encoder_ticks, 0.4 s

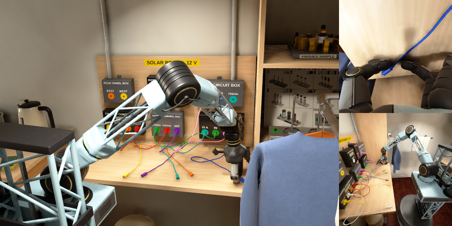R joints 73 50 43 97 -52 46 -4, 585 -519 5, 6 -14 -99, 100 -2 7, 25, tips 0 -25 157, 30 125 157, 0 24 160, -30 124 157. Torso joints 460. Base. Camera -755 -720 836, 87 34 -35, 35 -94 -5
2878,2616,2537,3155,1453,2569,2007,25,0,-25,157,30,125,157,0,24,160,-30,124,157,460,0,0,2048

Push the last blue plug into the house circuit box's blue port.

2878,2619,2535,3154,1452,2566,2006,21,0,-21,159,30,126,156,0,20,160,-30,124,158,461,0,0,2048
